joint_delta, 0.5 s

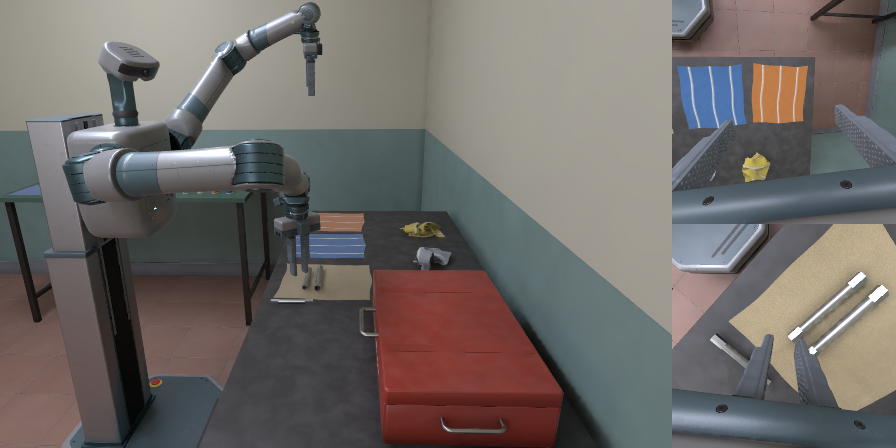R joints 98 18 -111 109 -89 70 -38, 524 -25 68, 0 0 -100, 79 61 0, 27. L joints 157 45 -138 68 -66 115 -166, 518 547 568, -3 20 -98, -14 97 21, 128. Torso joints 659. Base. Camera 685 -1274 625, -4 95 -31, 100 4 -1

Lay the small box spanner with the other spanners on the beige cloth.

R505541487535491498265500 B500500500
